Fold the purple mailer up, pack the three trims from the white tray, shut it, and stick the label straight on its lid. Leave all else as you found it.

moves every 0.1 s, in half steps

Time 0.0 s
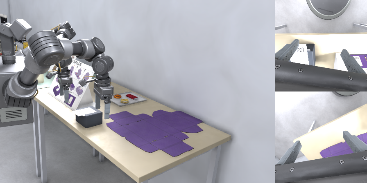C519 R467627539500600500457500590110e422550495 L404646626500600500457500590110e393560686

hold
R500498500 L500498500
R500492500e500492500 L500492500e500492500
R500484500e500484500 L500484500e500484500
R500476500e500474500 L500476500e500476500
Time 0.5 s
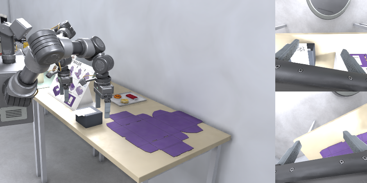C519 R467625539500600500457500590110e422548495 L404644626500600500457500590110e393559686

R498468500e500468500 L498470500e500470500
R500460502e500462500 L498460500e500462500
R500452502e500456500 L500452500e498454500
R500446500e498452502 L500446500e496450502
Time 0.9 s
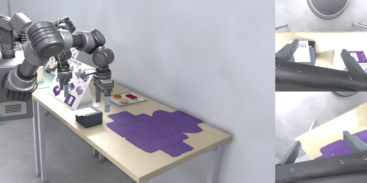C519 R467618539500600500457500590110e422541496 L404636626500600500457500590110e393551686

R498446500e496450502 L500448502e496450502
R498450500e498452502 L500450502e498452502
R500454500e500454500 L500454500e500454500
R500456500e500456500 L500456500e500456500
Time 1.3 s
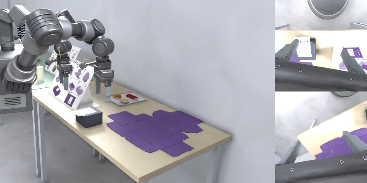C519 R467607539500600500457500590110e421531496 L404626626500600500457500590110e392542686

R500456500e500456500 L500456500e500456500
R498458500e500456500 L498458500e502458500
R500456500e500456500 L498456500e500456500
R500458500e500458500 L500458500e500456500
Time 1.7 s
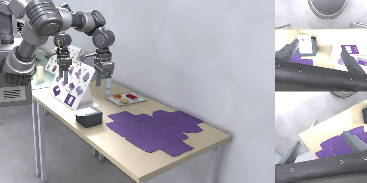C519 R467599539500600500457500590110e421522496 L404617626500600500457500590110e392533686

R500458500e502458500 L500458500e500458500
R500458500e502458500 L500458500e502458500
R500454502e500454500 L500454500e500454500
R498454502e500454500 L500454500e500454500
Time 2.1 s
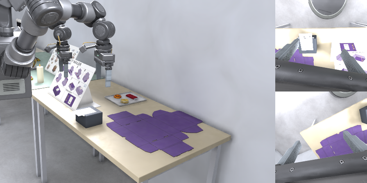C519 R467590539500600500457500590110e421514496 L404609626500600500457500590110e392524686

R498452500e500454500 L498452500e500454500
R500454500e500454500 L498454502e500454500
R500456500e500456500 L500458502e500456500
R500458500e500458500 L500460500e500458500
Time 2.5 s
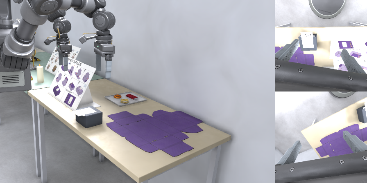C519 R467581539500600500457500590110e421504496 L404600626500600500457500590110e392515686

R500458500e500458500 L500458500e500458500
R500454500e500456500 L500454500e500456500
R498456500e500454500 L500454500e500456500
R498454502e500454500 L500454500e500456500
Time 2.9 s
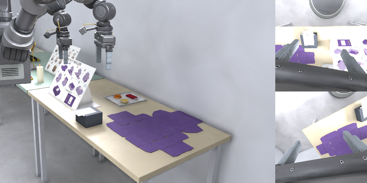C519 R467572539500600500457500590110e421496496 L404591626500600500457500590110e392506686

R500458500e502456500 L500458500e502456500
R500454500e500454500 L500454500e500454500
R500454500e500454500 L500454500e500454500
R500454500e500456500 L498454500e500456500
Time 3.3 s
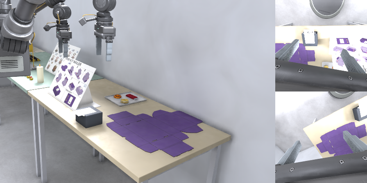C519 R467563539500600500457500590110e421487496 L404582626500600500457500590110e392497686

R500454500e500456500 L498456502e500456500
R500456500e500456500 L498456502e500456500
R500456502e500456500 L500456500e500456500
R500456502e500456500 L500456500e500456500
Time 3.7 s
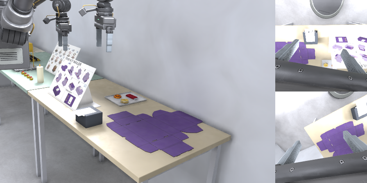C519 R467554539500600500457500590110e421478496 L404573626500600500457500590110e392488686

R498456500e500456500 L500456500e500456500
R498456500e500456498 L500458500e500456500
R498462500e502458498 L500462500e502460500
R500468500e506462496 L500468500e506464498
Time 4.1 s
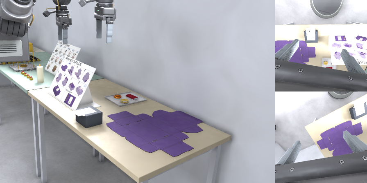C519 R467546539500600500457500590110e421469496 L404565626500600500457500590110e392480686

R500476500e504470496 L500474500e504472500
R502484500e502482498 L500484500e502482500
hold
R500496500
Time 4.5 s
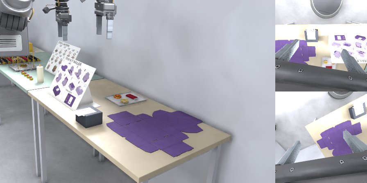C519 R467543539500600500456500590110e422465495 L404561626500600500457500590110e393476686

hold
hold
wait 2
B500500495
B500500486
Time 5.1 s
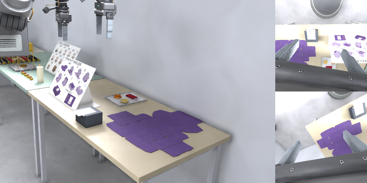C519 R467542539500600500457500590110e422465495 L404561626500600500457500590110e393476685

B500500475
B500500465
R498500494 B500500455
L500498496 B500500446
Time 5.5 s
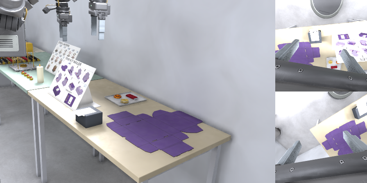C519 R460542526500600500466500594110e411465487 L407561619500600500466500594110e402476679

B500500438
B500500432
R498498500 B500500426
B500500423
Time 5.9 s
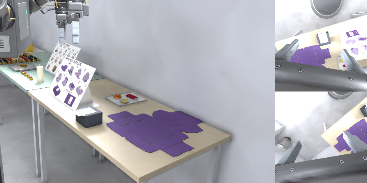C519 R443542501500600500485500599110e387465472 L409561603500600500486500599110e417476663

R498498499 B500500422
L497500499 B500500421
B500500420
B500500422
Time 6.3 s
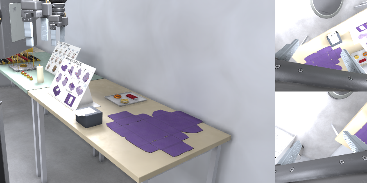C519 R417542477500600500509500600110e356465462 L408561584500600500510500600110e430476640

B500500426
B500500432
B500500437
B500500444
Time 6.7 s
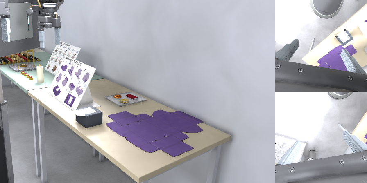C519 R389542461500600500530500595110e327465460 L403561567500600500531500595110e436476618

B500500453
R503500503 B500500462
B500500473
L503498503 B500500482
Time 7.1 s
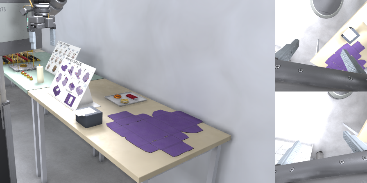C519 R373542455500600500541500591110e311465461 L399561559500600500542500591110e438476605

R504498504 L504498504
B505500499
B513500501
L504502501 B523500501
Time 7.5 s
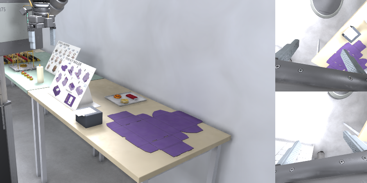C519 R372542454500600500542500591110e311465461 L400560558501600500543500590110e441476603

B531500501
B540500500
L507502495 B548500500
B554500500
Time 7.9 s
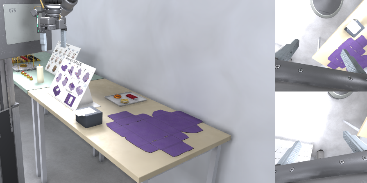C519 R388542447500600500542500591110e326465454 L416561550500600500543500590110e456476596

B559500501
B564500500
B567500500
B569500500
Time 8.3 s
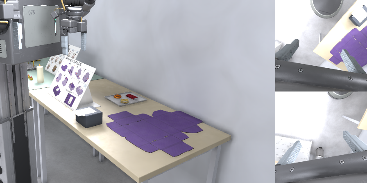C519 R413542435500600500542500591110e351465442 L441561539500600500543500590110e480476585

B570500501
B569500501
B568500501
B564500500
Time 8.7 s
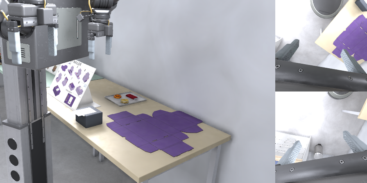C519 R441542422500600500542500591110e378465430 L468561526500600500543500590110e507476572

B560500500
B554500500
B547500500
B539500500
